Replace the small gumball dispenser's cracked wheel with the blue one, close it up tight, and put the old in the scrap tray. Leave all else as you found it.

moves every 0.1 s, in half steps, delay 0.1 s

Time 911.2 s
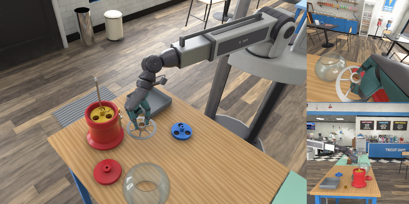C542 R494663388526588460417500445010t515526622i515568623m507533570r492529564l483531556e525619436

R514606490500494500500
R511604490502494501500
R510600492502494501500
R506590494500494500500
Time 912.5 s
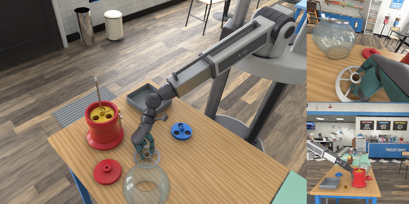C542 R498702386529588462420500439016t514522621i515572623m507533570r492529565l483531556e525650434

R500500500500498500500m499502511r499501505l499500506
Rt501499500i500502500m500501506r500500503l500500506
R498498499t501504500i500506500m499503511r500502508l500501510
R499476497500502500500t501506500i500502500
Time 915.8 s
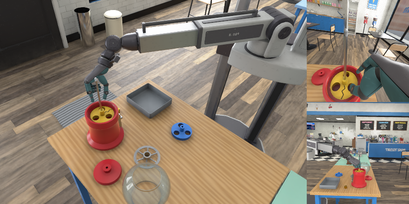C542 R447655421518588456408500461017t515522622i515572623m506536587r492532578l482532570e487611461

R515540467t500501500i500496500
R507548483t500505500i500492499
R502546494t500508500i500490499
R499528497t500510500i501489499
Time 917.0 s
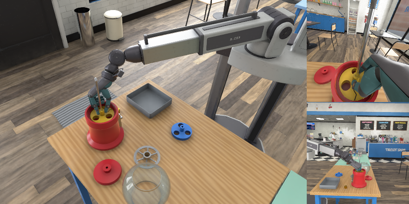C542 R451666414518588456408500461001t515533621i516563622m506534582r492530574l483531566e490620455

Rm500499496r500499496l501499496
R501496498m500499496r500499496
R501474498m500499496r500499496l500500498
R501446498t502508498m500499496r500499496l500501498
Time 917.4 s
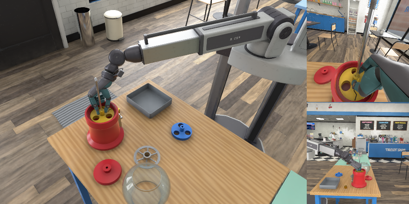C542 R450665414518588456408500462000t515533621i516563622m507533576r492529569l484530560e490618455

R503422499t502508497i501491498m500499496r500499496
R501410498
R501406498m500500497r500500497l500501499
R501406498
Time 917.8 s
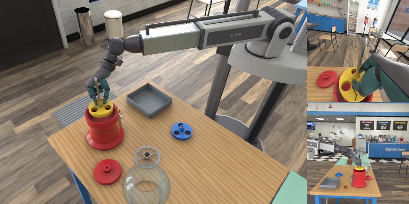C542 R450651414518588456408500462000t515533621i516563622m507532572r492528566l483530558e490607455

R501406498
R501406498
R503406499m500501499r499501498
R503406499
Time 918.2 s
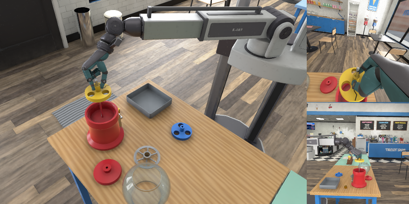C542 R450627414518588457408500462000t515533621i516563622m507532570r492528565l483531557e490585455

R501404498
R506406499500498500500
R534428503500496500500
R565458507498494499500
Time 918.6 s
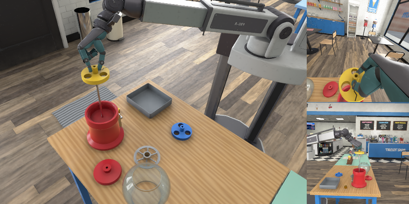C542 R451609414518588457408500461000t515532621i516562622m507533570r492529564l483531557e490571455

R583504509498494499500
R584546510500494500500
R576574509500494500500
R565584507501492498500
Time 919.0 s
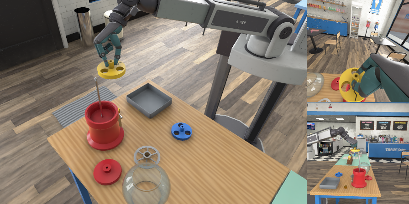C542 R469611417520588457410499457000t515532621i516562622m507533570r492529564l483531556e509575459

R558590507501492498500
R553592506500494500500
R552594505500494500500
R549596506501494498500
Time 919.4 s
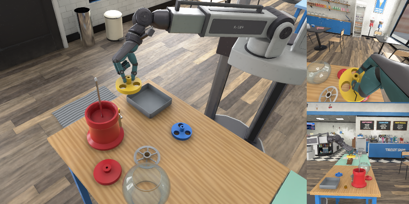C542 R482631419522588458412499453000t515532621i516562622m507533570r492529564l483531557e520593461

R543598504501494498500
R538600504500494500500
R534602503500494500500
R528602504503494499500
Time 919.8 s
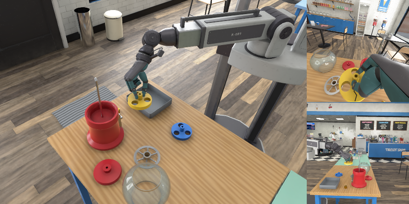C542 R492653420524588459414499449000t515532621i516562622m507533570r492529564l483531557e527611463

R521604502503494499500
R516604501500494500500t503510497
R512606500500494500500
R509602501502494501500
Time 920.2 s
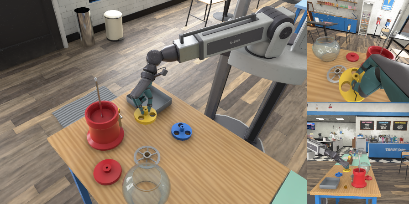C542 R497676421526588460417500445000t516532621i516562622m507533570r492529564l483531557e528630464

R507592500
R503576499501496498500t500508498i500494499r500500499
R501556498t500503499i500498499
R500538500t500499500i500501500r499500500
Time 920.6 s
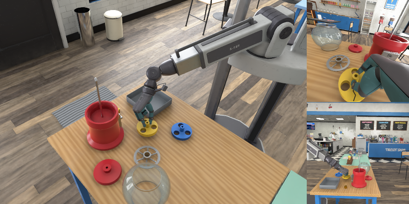C542 R498694421528588461419500442000t517532621i516562622m507533570r492529564l483531557e527642464

R500518500502500501500r499500500
Rr500500499
R499502497t500499500i500501500r500500499
Rt500497500i500502501
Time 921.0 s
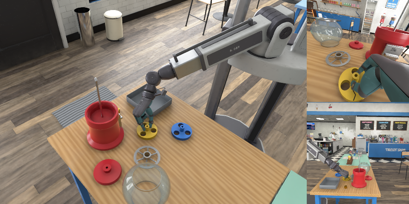C542 R498699421528588462419500442003t517531621i516564622m507533570r492529564l483531557e527647464

Rt500492500i500508501m500500503r500500503l500500502
Rt499492501i499508501m500501510r500501507l500500508
Rm500501507r500501505l500500506
Rt499499501m499502510l500501506
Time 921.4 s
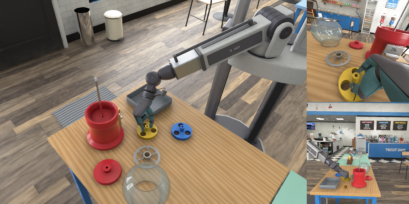C542 R498699421528588462419500442014t516523622i516571623m507533576r492529569l482531561e527647464

Rt499500500m499502507r500501503
Rm500502507l500500506
Rm500501503r500501503
R501490498500498500500m500501503r499501503l500500504
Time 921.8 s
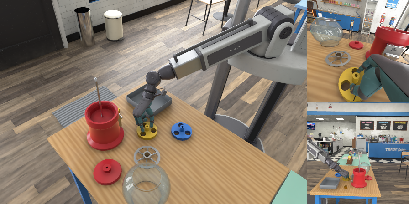C542 R498699421528588462419500442016t515523622i515572623m506535585r492530573l482531567e527647464

R501466498500490500500r499501503
R509448497500478500500l501501502
R538452496500464500500r500500502l501501502
R570468496500456500500
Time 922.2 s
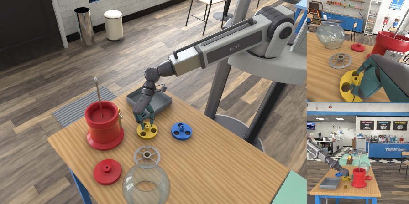C542 R500691421532588465426500432017t515523622i515572623m506536587r491532577l482532570e526639464

R590484497500450500500
R600492497499446497500
R601496495499448497500
R594498495501454498500
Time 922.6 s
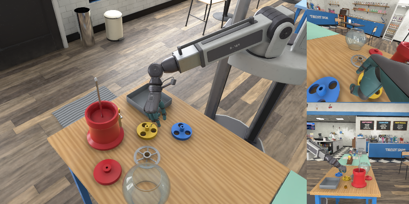C542 R520688421542588479456500410017t515523622i515572623m506536587r491531578l482532570e532637462

R577500496501464498500
R553500496499474497500
R526502498
R506502499
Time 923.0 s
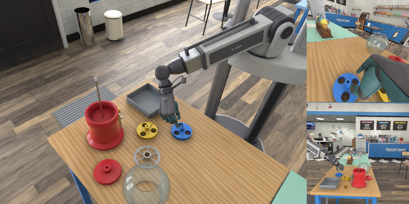C542 R535687421546588490479500402017t515523622i515572623m506536587r491531578l482532570e537636460

hold
R498500499500500500500
R504504498
R516512498
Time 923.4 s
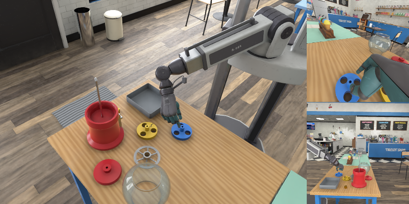C542 R535687421546588490479500402017t515523622i515572623m506536587r491531578l482532570e537636460

R523522498
R517532497
R507540497t500503500i500493499
R501540498t500506500i501490499
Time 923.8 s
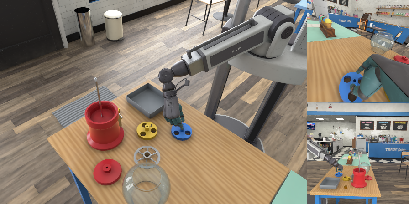C542 R539692421546588490479500402017t515523622i515572623m506536587r491531578l482532570e541640460

R500532500t500509500i501488498
R498516499t500511500i501492499
Rt500503500i499504501
Rt500503498i500501500m500500498r500500498l501500499
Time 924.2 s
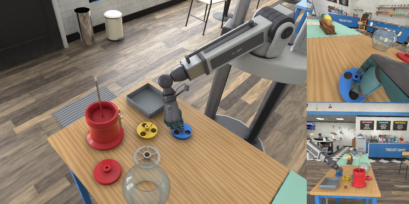C542 R539698421546588490479500402004t515530622i516561622m506536587r491531578l482532570e540645460

Rt501506497i501494499m500498496r500499496l501499497
Rt501508496i502491498m500498496l502499496
Ri501492498m500498496r500499496l502499496
Rt501511497i501490498m500498496r500499496l502500496
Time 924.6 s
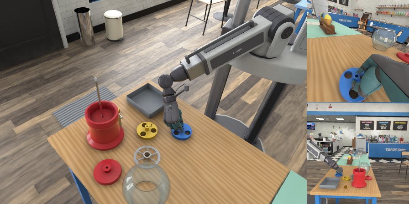C542 R539698421546588490479500402002t515532621i516562622m506534583r492531575l483531567e540645460

Rm500499496r500499496l501499496
Rm500499496r500499496l501499496
Rt501511497i502489498m501499496r500499496l501500496
R498480499500502500500m501499496r500499496l501500497
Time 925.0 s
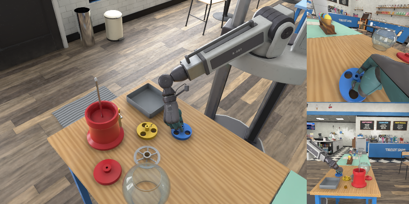C542 R539698421546588490479500402000t515532621i516562622m506533578r492529571l483530562e540645460

R498452499500508500500t501512496m500499496r500499496
R484428495500514500500i501491498m500499496r500499496l500500498
R466416490500518500500
R451414484500522500500t502513496m500500497r500500496l500501499
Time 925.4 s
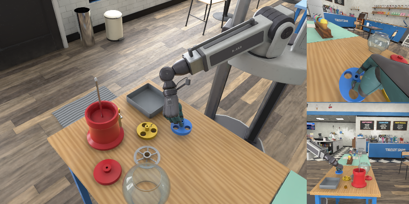C542 R536684420545588486470500405000t515532622i516561622m507531573r492528567l483530558e541633461

R443416482500524500500
R438416478500524500500
R435418479498524499500m500501498r500501497
R433422478498522499500
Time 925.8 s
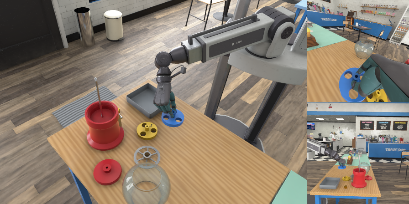C542 R524668416542588479455500411000t515532622i516561622m507532571r492528565l483531557e537622460

R430426476500520500500
R425428475500522500500
R425430475500524500500
R424434474500524500500
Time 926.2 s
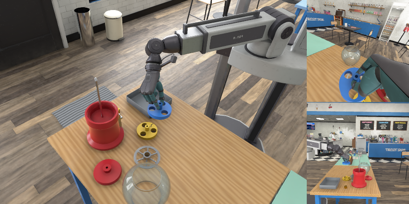C542 R508651411538588473441501419000t515532622i516561622m507533570r492529564l483531557e528608456

R422436473499526502500
R419438473499526502500
R418438472500524500500
R418440472500524500500
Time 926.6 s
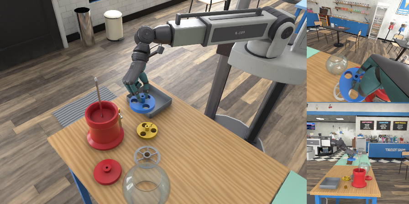C542 R488635404532588466426501433000t515532622i516561622m507533570r492529564l483531557e515593450

R418440472499524502500
R418440472499524502500
R416442471499524502500
R418442472500524500500
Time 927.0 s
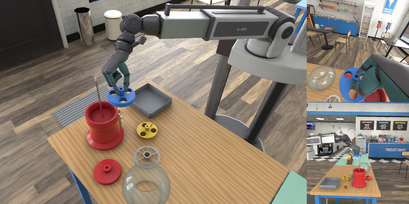C542 R472623399526588461416500446000t515532622i516561622m507533570r492529564l483531557e506585445

R420442472500522500500
R433452478499518502500
R449464483499514502500
R472480489499510502500
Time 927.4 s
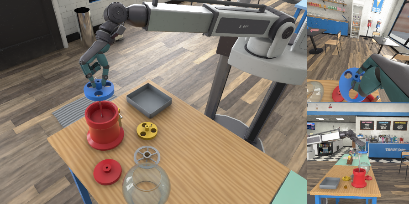C542 R456612394520588457409501459000t515532622i516561622m507533570r492529564l483531557e494574438

R490492493
hold
hold
R497500527501500498500
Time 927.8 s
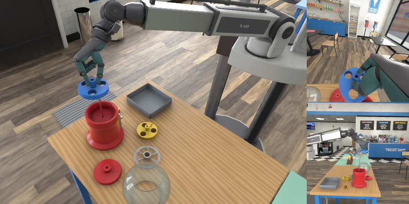C542 R453610393518588456408500462000t515532622i516561622m507533570r492529564l483531557e492572436

R493500555502500497500
R488500573502500497500
R488502576502500497500
R490504563
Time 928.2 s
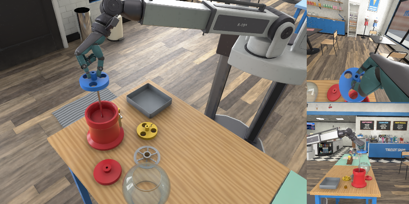C542 R451611408520588457408502462000t515532622i516561622m507533570r492529564l483531557e489572449

R493508541503500499500
R497512519
R498514506501500498500
R500516500
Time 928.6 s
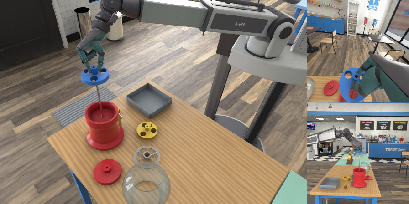C542 R450613414521588458408503462000t515532622i516561622m507533570r492529564l483531557e488574453

R499516497
R499510497t503513496l501500500
hold
R501500498
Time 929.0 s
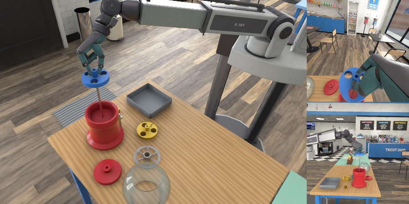C542 R450615414521588458408504462000t516532622i516561622m507533570r492529564l483531556e488575453

hold
R501504498
R499524497
R499546497
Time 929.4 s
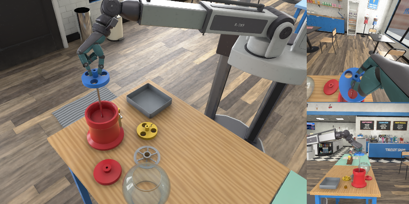C542 R450617414521588458408504462000t517532622i516561622m507533570r492529564l483531556e488577453

R501566498
R501574498
R501576498
R501578498
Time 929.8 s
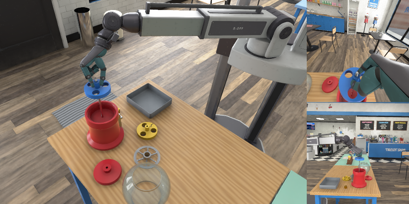C542 R450633414521588458408504462000t517532622i516561622m507533570r492529564l483531556e488591454

R501578498t500513495
R499578497
R499576497
R501576498
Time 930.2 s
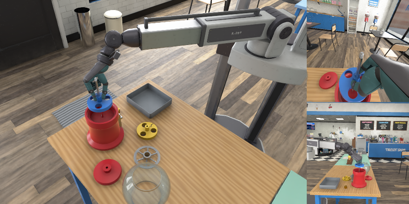C542 R450648413521588458408504462000t516532622i516561622m507533570r492529564l483531556e488602454

R501572498
R501562498t501509497i501493498l500500501
R501548498t500503499i500498499r500500499l500500501
R500532500t500499500i500501500r501500500l501500500
